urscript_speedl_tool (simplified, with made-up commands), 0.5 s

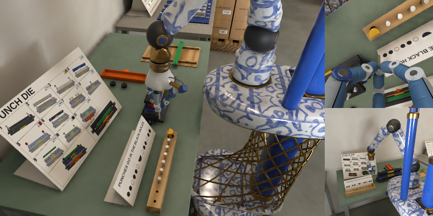R -8 546 627, -1 100 -1, -95 -1 -31, 6, tips 0 -10 146, 9 6 146, -11 6 146. Base. Camera 1530, 0 66 75, 100 0 0

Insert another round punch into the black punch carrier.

speedl(in_tool([-0.229, -0.083, -0.026, 0.00, 0.00, 0.00]), a=5)
rq_move(255)
set_thumb([0.000, 0.000, 0.000])
set_index([0.000, 0.000, 0.000])
set_middle([0.000, 0.000, 0.000])
set_base([0.000, 0.000, 0.000])
